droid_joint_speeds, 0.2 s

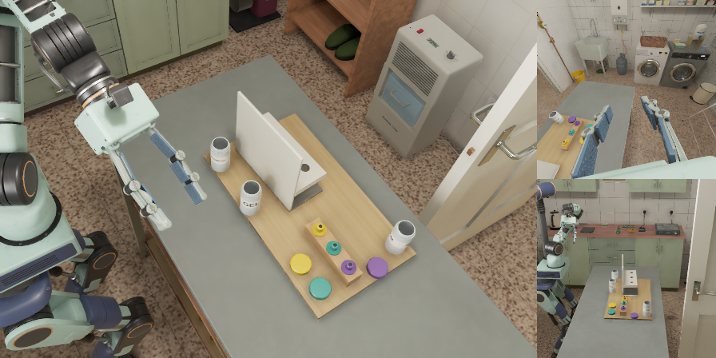R joints 119 -54 36 122 40 46 153, 252 -336 493, 16 -84 -53, -93 -31 22, 63. Torso joints 339. Base. Camera 110 -702 1142, 36 42 -83, 83 -55 8

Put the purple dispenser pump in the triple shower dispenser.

[0.24, 0.88, 0.46, -0.30, 0.09, -0.09, -0.14, 0.73, 0.000, 0.000, 0.000, 0.00]
